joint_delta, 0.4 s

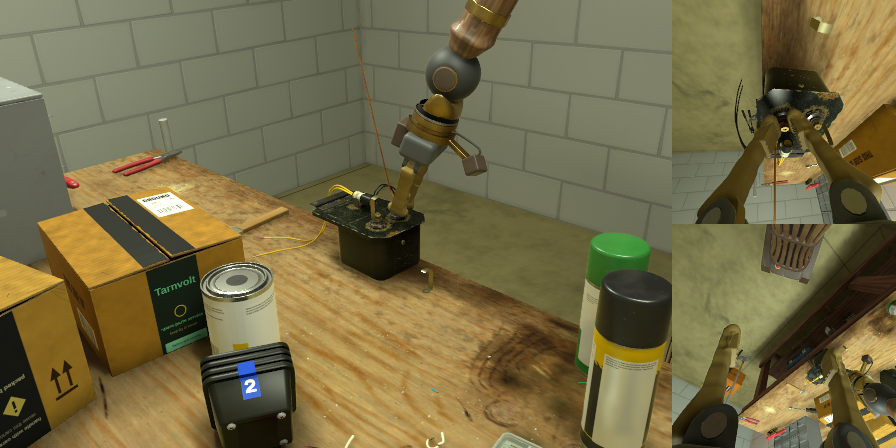R joints 130 10 80 97 128 84 -99, 363 20 379, 0 0 -100, 0 100 0, 100. L joints 123 14 2 94 -19 -8 0, 563 299 104, 35 -4 -93, 10 100 -1, 11. Torso joints 459. Camera 322 1119 468, 36 -83 -42, -93 -37 -6

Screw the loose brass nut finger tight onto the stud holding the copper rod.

R500502500501500500499500 L445694676414361326126497
